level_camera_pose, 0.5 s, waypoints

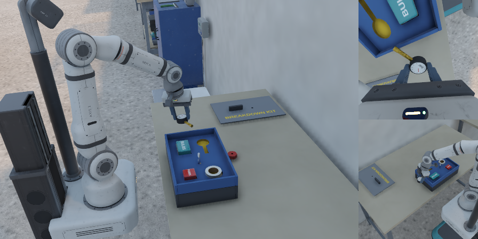R -38 674 1211, 12 97 21, -98 8 19, 46. Base. Camera 813, -3 49 87, 100 7 0
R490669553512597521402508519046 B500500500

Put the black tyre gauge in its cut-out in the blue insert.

R508670529514597520417501556040
